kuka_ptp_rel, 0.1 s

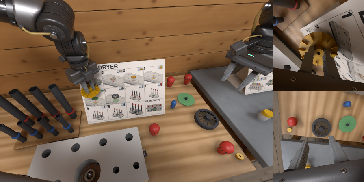R joints 142 32 -126 111 -71 38 -147, 470 -269 309, 0 0 -100, 78 63 0, 44. L joints 128 36 -125 118 -67 22 47, 470 273 199, 0 0 -100, 86 -51 0, 20. Torso joints 702. Base. Camera 129 12 579, 68 10 -73, 14 -99 0

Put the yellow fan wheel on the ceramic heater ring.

R: PTP_REL {A1 0.06, A2 0.01, A3 0.06, A4 0.10, A5 -0.01, A6 0.01, A7 0.11}
L: PTP_REL {A1 0.01, A2 0.16, A3 0.00, A4 0.29, A5 0.02, A6 -0.15, A7 0.13}
L: GRIP(0.0)
